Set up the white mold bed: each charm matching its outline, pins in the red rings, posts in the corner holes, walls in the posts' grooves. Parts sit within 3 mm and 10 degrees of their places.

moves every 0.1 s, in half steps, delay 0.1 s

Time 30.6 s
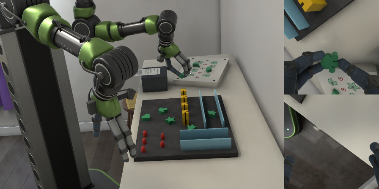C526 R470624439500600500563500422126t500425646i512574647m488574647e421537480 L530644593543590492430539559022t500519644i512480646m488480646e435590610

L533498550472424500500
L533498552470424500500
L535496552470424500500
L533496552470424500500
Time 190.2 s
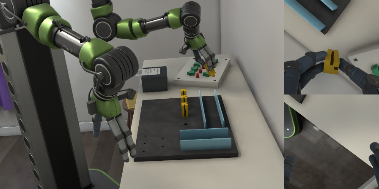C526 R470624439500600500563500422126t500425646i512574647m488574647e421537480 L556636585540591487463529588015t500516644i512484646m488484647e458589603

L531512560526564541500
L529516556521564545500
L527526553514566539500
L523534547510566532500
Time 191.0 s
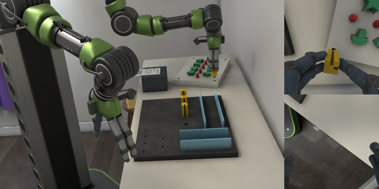C526 R470624439500600500563500422126t500425646i512574647m488574647e421537480 L564644602498600495526506596015t500516644i512484646m488484647e475585602

hold
hold
hold
hold
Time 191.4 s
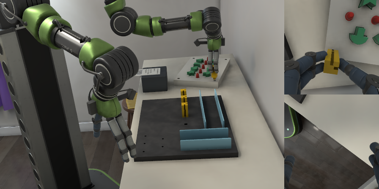C526 R470624439500600500563500422126t500425646i512574647m488574647e421537480 L565646602498600495533505594015t500516644i512484646m488484647e474585602

hold
L496496500
hold
hold
L496498500
Li500522490m500523489
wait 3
L498498498
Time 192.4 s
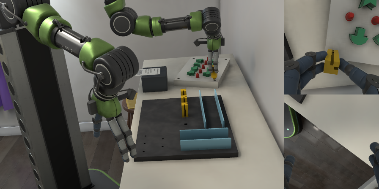C526 R470624439500600500563500422126t500425646i512574647m488574647e421537480 L564646602498600495533505594015t500517645i512485646m488484646e474585602

L498502498
L498506498
L498510500
L498510500
L498512500
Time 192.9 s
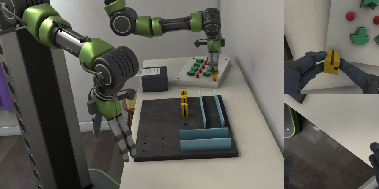C526 R470624439500600500563500422126t500425646i512574647m488574647e421537480 L564647602498600495533505594015t500517645i512485646m488484646e474585602

L498512500
L498512500
L498512500t500479491
L498508500
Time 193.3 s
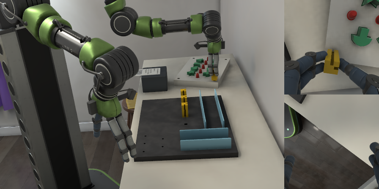C526 R470624439500600500563500422126t500425646i512574647m488574647e421537480 L565650602498600495533505594015t500517645i512485646m488484646e475585602

L498504500
hold
hold
hold
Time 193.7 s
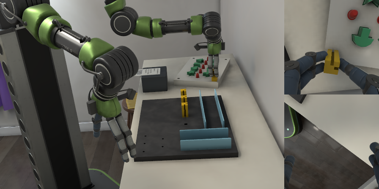C526 R470624439500600500563500422126t500425646i512574647m488574647e421537480 L565650602498600496533505594015t500517645i512485646m488484646e475585602

Lt500489496i500511496m500512495
L496500500t500501500i500501500m500501500
L496498500t500501500i500499500m500499500
Lt500502500i500497500m500497500
Lt500503500i500496500m500496500
L498494500t500504500i500494500m500495500
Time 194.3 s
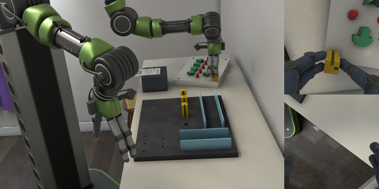C526 R470624439500600500563500422126t500425646i512574647m488574647e421537480 L564650602498600496533505594021t500520645i512482646m488482647e475585602

L498478500t500504500
L496460496500504500500i500497500
L481446479500518500500
L464442458502536500500i500499500m500499500
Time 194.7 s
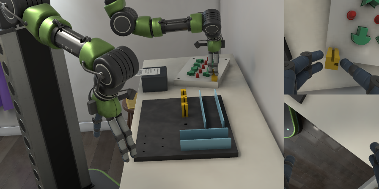C526 R470624439500600500563500422126t500425646i512574647m488574647e421537480 L564647601498600495535505594029t500524645i512477647m488478647e474585602

L444454429502552498500
L429470408502564498500
L420486396502572498500
L416496393502574498500
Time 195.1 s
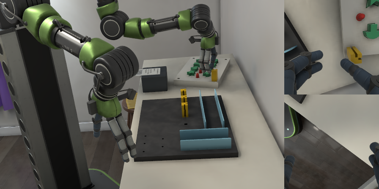C526 R470624439500600500563500422126t500425646i512574647m488574647e421537480 L557640592498600497557504582030t500524645i512477647m488477647e465588602

L416500391500576498500
L416502391500576498500
L416504391500576498500
L416508393500574498500
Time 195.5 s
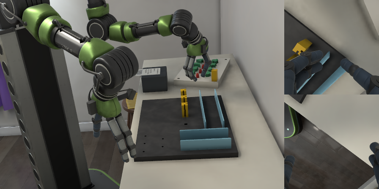C526 R470624439500600500563500422126t500425646i512574647m488574647e421537480 L543640573498600500587502550030t500524645i512477647m488477647e451590604

L420514398498570498500
L429520410498564498500
L446524431498552498500
L463526454498538498500
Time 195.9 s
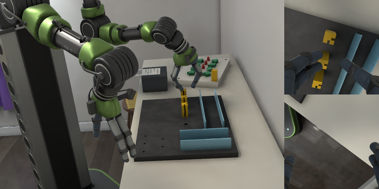C526 R470624439500600500563500422126t500425646i512574647m488574647e421537480 L528642554500600501600500506030t500524645i512477647m488477647e444590607

L481520475
L491510490498510500500
hold
hold
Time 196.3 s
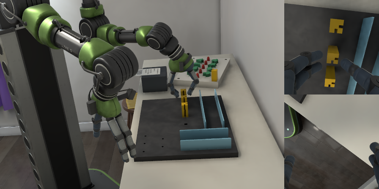C526 R470624439500600500563500422126t500425646i512574647m488574647e421537480 L525646550500600500600500493030t500524645i512477647m488477647e443590609

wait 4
L500500502
hold
hold
hold
L498498498510500499500
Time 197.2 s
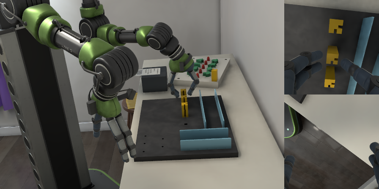C526 R470624439500600500563500422126t500425646i512574647m488574647e421537480 L525646550500600500600500493030t500524645i512477647m488477647e443590609

L498500496520500499500
L498500496526500499500
L500500496528500498500
L500500496530500498500
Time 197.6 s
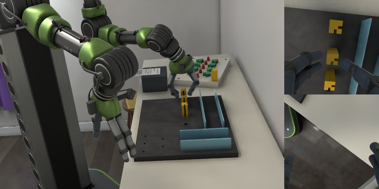C526 R470624439500600500563500422126t500425646i512574647m488574647e421537480 L525646550501599511600500493030t500524645i512477647m488477647e445590607

L500500496528500498500
L498512498520500499500
L498524498
L498536500
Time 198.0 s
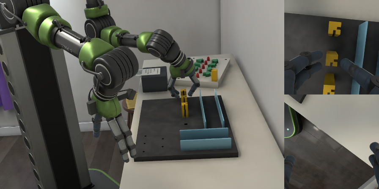C526 R470624439500600500563500422126t500425646i512574647m488574647e421537480 L526647549502597524600500493030t500524645i512477647m488477647e449590602

L498536500t500497501i500504500m500505500
L498528500t500490501i500510500
Li500505500m500505500
Lt500494500i500505500m500505500
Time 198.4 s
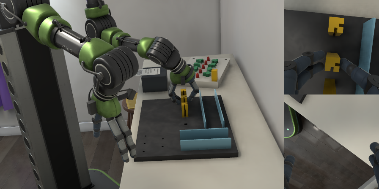C526 R470624439500600500563500422126t500425646i512574647m488574647e421537480 L526653549502597526600500493021t500519646i512482647m488481647e450590601

L498502502t500500499i500501500m500505500
Lt500492497i500506498m500504498
Lt500482492i500513495m500511495
Lt500473487i500519492m500517492
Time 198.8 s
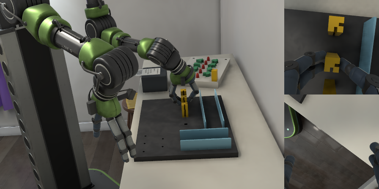C526 R470624439500600500563500422126t500425646i512574647m488574647e421537480 L526653549502597525600500493018t500517646i512483647m488483647e450590601

L498498502t500472486i500521491m500520492
L498490500
L498482500t500474487
L498470500
L498466500
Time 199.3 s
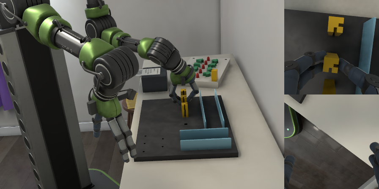C526 R470624439500600500563500422126t500425646i512574647m488574647e421537480 L526653549501597526600500493015t500515645i512483646m488483646e450590601

L498472500
hold
hold
hold
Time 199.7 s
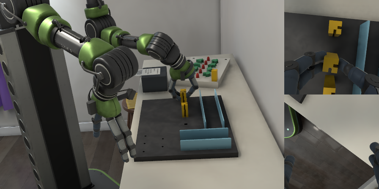C526 R470624439500600500563500422126t500425646i512574647m488574647e421537480 L526648549502597525600500493015t500515645i512483646m488482646e450590601

L498478502
L498456502
L498428508500494500500
L497414522500486500500
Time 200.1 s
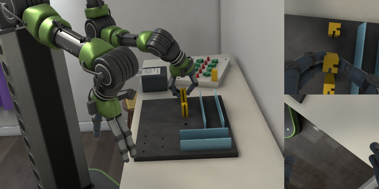C526 R470624439500600500563500422126t500425646i512574647m488574647e421537480 L526645549502597525600500493015t500515645i512483646m488482646e450590601

L500428564500464500500
L500458610500442502500
L502488642500424502500
L503506656500418502500
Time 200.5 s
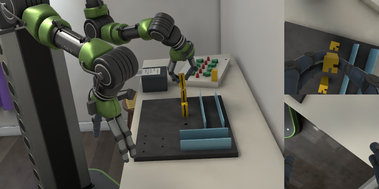C526 R470624439500600500563500422126t500425646i512574647m488574647e421537480 L526634561495597525599501516015t500515645i512483646m488482646e449590603

L501516660500416502500
L501522660498416502500
L501524660498418502500
L499526658500418502500
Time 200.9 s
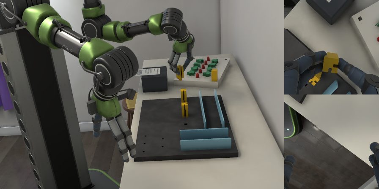C526 R470624439500600500563500422126t500425646i512574647m488574647e421537480 L527636587483597518580503560015t500515645i512483646m488482646e445590607

L498532650500422502500
L500536634500428500500
L500540602500442500500t500475488m500521491
L498538568502458500500
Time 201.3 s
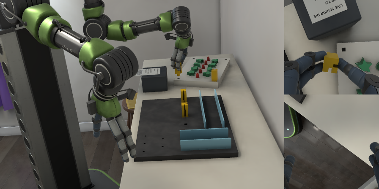C526 R470624439500600500563500422126t500425646i512574647m488574647e421537480 L527641609477597508550505586015t500515645i512483646m488482646e446590607

L498526536502476500500
hold
hold
L498500502
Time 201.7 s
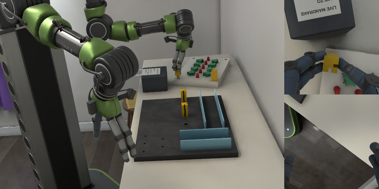C526 R470624439500600500563500422126t500425646i512574647m488574647e421537480 L527646617475597504533504594015t500515645i512483646m488482646e448590607

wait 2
L498502500
L498504500
L498508500
L498510502
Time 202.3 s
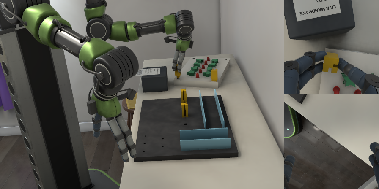C526 R470624439500600500563500422126t500425646i512574647m488574647e421537480 L527646618476597504533504594015t500515645i512483646m488482646e449590607

L498510502
L498510502
L498510500
L498510500
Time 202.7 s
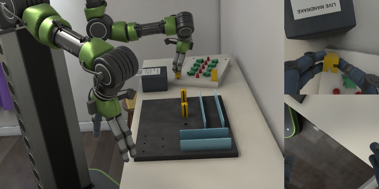C526 R470624439500600500563500422126t500425646i512574647m488574647e421537480 L527648618476597504533504594015t500515645i512483646m488482646e449590607

L498510500
L498510500
L498508500t500476488i500522490
hold
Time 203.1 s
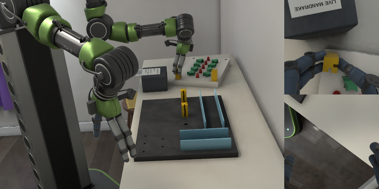C526 R470624439500600500563500422126t500425646i512574647m488574647e421537480 L527651618475597504533504594015t500515645i512483646m488482646e449590607

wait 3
Lt500487495i500511496m500511496
L498500500t500501500i500501500m500501500
Lt500502500i500499500m500499500
Lt500502500i500498500m500497500
L498498502t500503500i500496500m500496500
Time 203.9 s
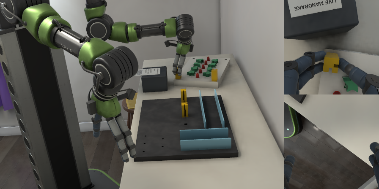C526 R470624439500600500563500422126t500425646i512574647m488574647e421537480 L527651617476597504533504594019t500518645i512482647m488481647e449590607

L498494502t500505500i500495500m500495500
L498478502t500505500m500497500
L498460496500500498500i500498500m500499500
L496446472497496490500
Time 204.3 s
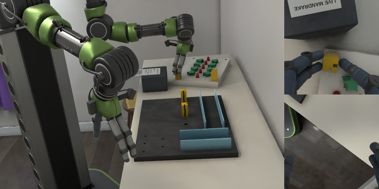C526 R470624439500600500563500422126t500425646i512574647m488574647e421537480 L527650618476597504533504594028t500522645i512477647m488477647e449590607

L495444444495490482500t500501500
L493456412495486474500t500501500
L494472388494484470500
L493488374494482468500
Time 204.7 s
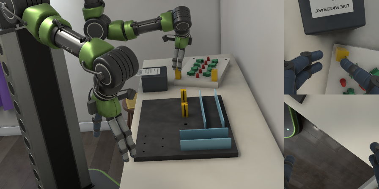C526 R470624439500600500563500422126t500425646i512574647m488574647e421537480 L527641610484599502529503596030t500524645i512477647m488477647e446590607

L493496370494480466500
L495502370494480466500
L495508372494480466500
L495514376496482466500
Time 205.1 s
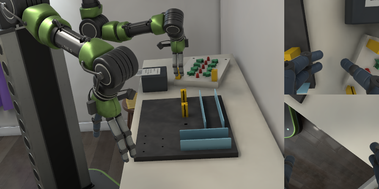C526 R470624439500600500563500422126t500425646i512574647m488574647e421537480 L527640591501600499521501598030t500524645i512477647m488477647e443590608

L494520384496484468500
L495524410497486474500
L497526438497490482500
L498520468497494490500
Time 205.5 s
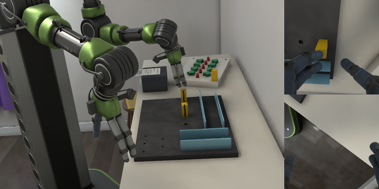C526 R470624439500600500563500422126t500425646i512574647m488574647e421537480 L526643569522598498509499600030t500524645i512477647m488477647e445590607

hold
hold
hold
hold
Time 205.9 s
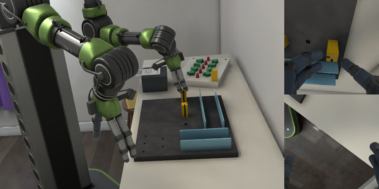C526 R470624439500600500563500422126t500425646i512574647m488574647e421537480 L526646565526597498507500600030t500524645i512477647m488477647e446590606

L498500500
L500504500
L500514500
L500526502500498500500
L498534502
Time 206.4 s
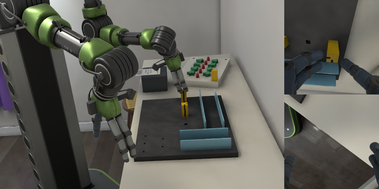C526 R470624439500600500563500422126t500425646i512574647m488574647e421537480 L527647565526597498507500600030t500524645i512477647m488477647e446590606

L498536502t500496500i500504500m500504500
L498526500t500490500i500505500m500510500
L498514500i500505500m500505500
Lt500495500i500505500m500505500
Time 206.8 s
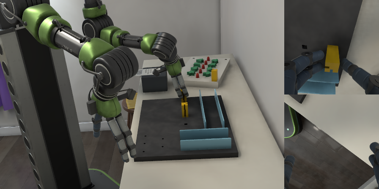C526 R470624439500600500563500422126t500425646i512574647m488574647e421537480 L527653565526597498506500600024t500521645i512480647m488480647e446590605

L498502500t500501500i500505500m500501500
Lt500494498i500503499m500504499
Lt500484493i500510496m500511496
Lt500474488i500516493m500518493
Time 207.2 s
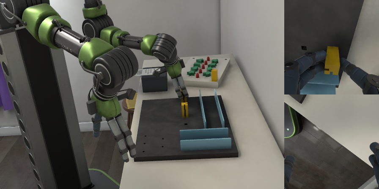C526 R470624439500600500563500422126t500425646i512574647m488574647e421537480 L526653565526597498506500600019t500519646i512483647m488483647e447590605

L498498502t500473487i500519492m500521491
L498492502t500475488
L498482500
L498472500
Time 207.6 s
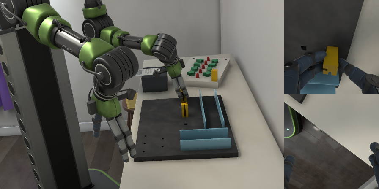C526 R470624439500600500563500422126t500425646i512574647m488574647e421537480 L527653565526597498506500600016t500516645i512483646m488483647e446590605

L498468500
L498474502
hold
hold
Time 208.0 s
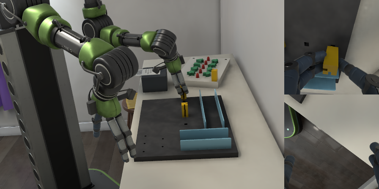C526 R470624439500600500563500422126t500425646i512574647m488574647e421537480 L526649565526597498506500600016t500516645i512483646m488483647e446590606

hold
L498498500
hold
L500492508500502500500
L503480522
L507472548500504500500
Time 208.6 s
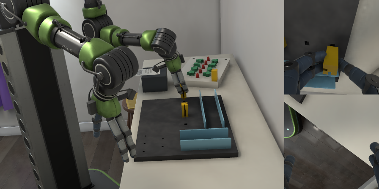C526 R470624439500600500563500422126t500425646i512574647m488574647e421537480 L527648565526597498506500600016t500516645i512483646m488483647e446590606

L512468579498506500500
L518474609498508500500
L523478627498510498500
L525484633500510498500
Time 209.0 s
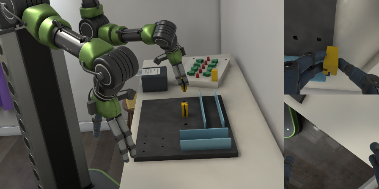C526 R470624439500600500563500422126t500425646i512574647m488574647e421537480 L529644576525597496509501600016t500516645i512483646m488483647e441590609

L526488635500510498500
L526490637500510500500
L526490637500510500500
L526490639500510500500t500476488i500520491m500522490
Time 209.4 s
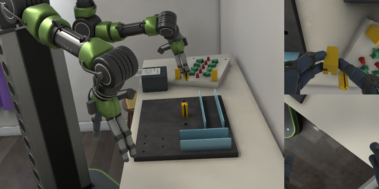C526 R470624439500600500563500422126t500425646i512574647m488574647e421537480 L534641598525597493516503599016t500516645i512483646m488483647e435590610

L524492637500510500500
L524492639500510498500
L526492639500510498500
L526492639500510500500
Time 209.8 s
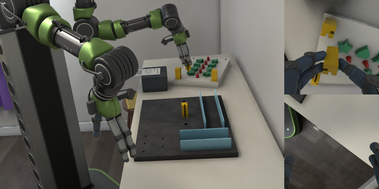C526 R470624439500600500563500422126t500425646i512574647m488574647e421537480 L539640621524597491522504598015t500516645i512483646m488483647e435590607

L528490637500510500500
L526490637500510500500
L526490639502510500500
L524494639500510500500
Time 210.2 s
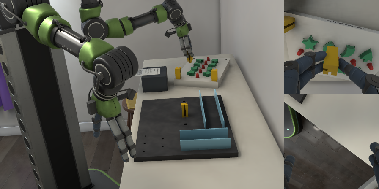C526 R470624439500600500563500422126t500425646i512574647m488574647e421537480 L544639644523597488528505596015t500516645i512483646m488483647e444590607

L524496637500510500500
L523504633500510500500
L523516623500510500500
L517530597
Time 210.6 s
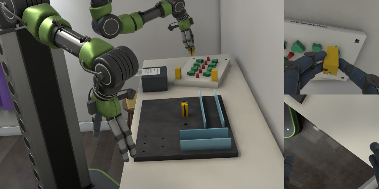C526 R470624439500600500563500422126t500425646i512574647m488574647e421537480 L548639667522597486534506594015t500516645i512483646m488483647e456589614

L509540558
L501538524
hold
hold
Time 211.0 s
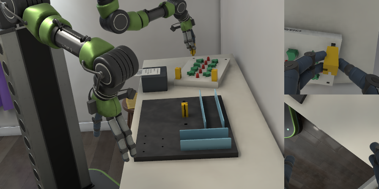C526 R470624440500600500563500422126t500425646i512574647m488574647e421537480 L551645679521597485536506593015t500516645i512483646m488483647e463587620

hold
L498500500
hold
hold
